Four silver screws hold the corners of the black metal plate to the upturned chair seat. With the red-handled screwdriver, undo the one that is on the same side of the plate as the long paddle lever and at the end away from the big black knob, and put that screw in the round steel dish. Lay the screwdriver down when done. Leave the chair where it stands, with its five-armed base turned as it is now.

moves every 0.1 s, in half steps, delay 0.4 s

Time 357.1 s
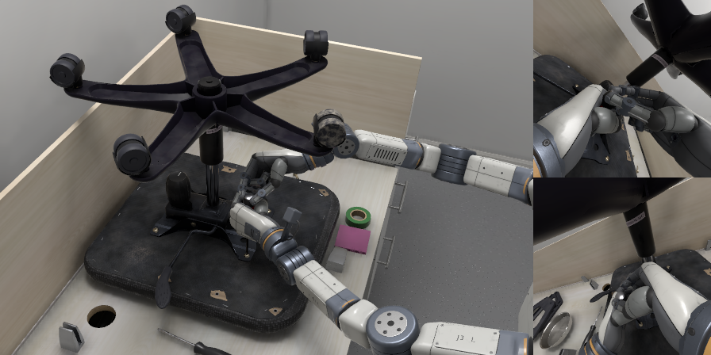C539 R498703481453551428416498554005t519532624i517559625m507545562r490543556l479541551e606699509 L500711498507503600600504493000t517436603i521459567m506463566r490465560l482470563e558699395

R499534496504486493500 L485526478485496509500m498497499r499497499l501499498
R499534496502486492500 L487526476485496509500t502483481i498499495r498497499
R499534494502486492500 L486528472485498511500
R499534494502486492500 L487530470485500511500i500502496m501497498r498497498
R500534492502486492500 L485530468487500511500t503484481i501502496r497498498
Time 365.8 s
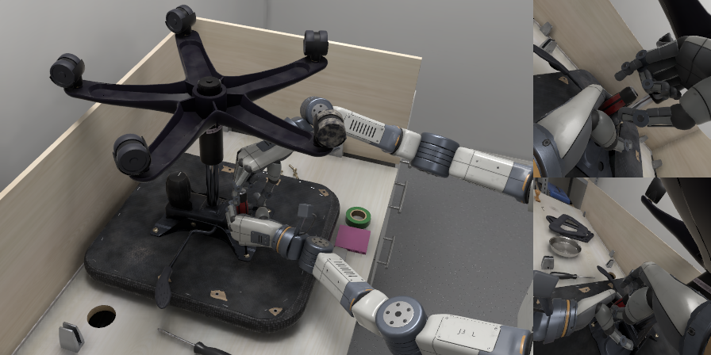C539 R498704479476595480416470455024t515519624i515574626m506543574r491540565l479539559e592686499 L492716496467501594594500533016t505498623i519468578m506466578r491469573l481468568e564703404

Lm499501493r500501493l500501493
Li500499497m499500494r500501493
Li500498497m500499495r500500494l500500495
Li500498497m500498497r500498496l500499497
Li500498497m500498497l500498497
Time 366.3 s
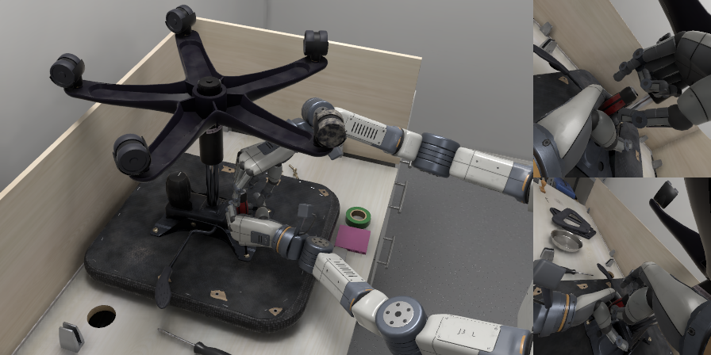C539 R498704479474595484417470453024t515519624i515574626m506543574r491540565l479539559e593686500 L492716496467501594594500533016t505498623i519467577m506466577r491469573l480467567e564703404

Li501498497m500498497r500498498l500498497
Li501498497m500498497r499498498l500498498
Li501498497m500498497r499497498l499498498
Li500498497m500498497r499497498l499498498
Li500498497m500497498r500497498l499498498
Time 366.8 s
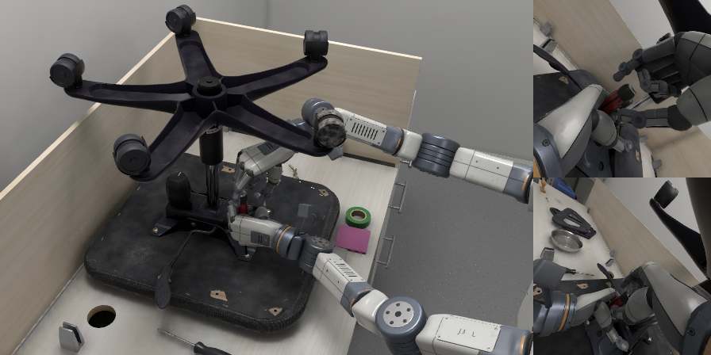C539 R499704479474595485417470453024t515519624i515574626m506543574r491540565l479539559e593686500 L492716496467501594594500533018t505498623i519464571m505464568r491468563l480467559e564703404

Lm500497498r500497498l500498498
L500500500t500501500i500500499m500497499r500497497
L500500500t500501500i499501500m500497499
L500498498t499500500i499503501m500496499r499498497
L501498496t500499500i499503501r499498497
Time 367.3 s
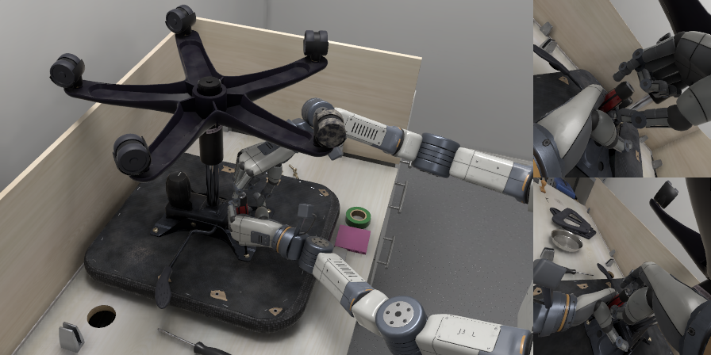C539 R499704479474595484417470453024t515519624i515574626m506543574r491540565l479539559e593686500 L492716496467501594594500533022t504498623i520461567m505462565r490464560l478463555e564703404

Li500503501m501496499r499498498
Li501502501
R500500500 L500500500t500502500i501500500r500498500
Lt500502500i501498498m500497499
Lt499500500m500501505r500501505
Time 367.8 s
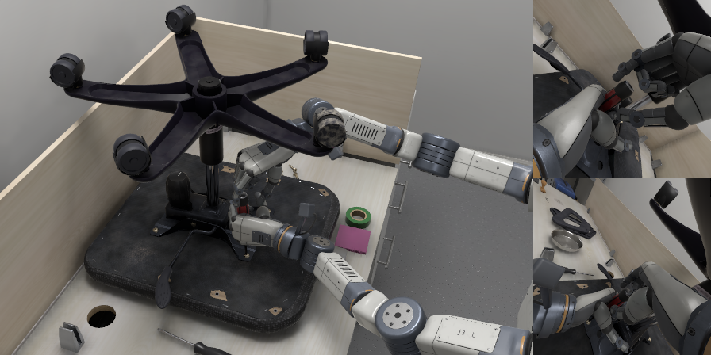C539 R499704479474595484417470453024t515519624i515574626m506543574r491540565l479539559e593686500 L492715496467500594594499533021t504498623i519463569m505460564r490462558l478462554e564703404

Lt500499500i500498497r500501505
Li500499497m500500506r500501505
Li499499498m500501505r500502503
Lt500501500i498500499m500502502r500503501l501500501
Li498501501m500502498r500502499l502500501
Lt500499500i499502502m500500496
Lt500499500i500502503
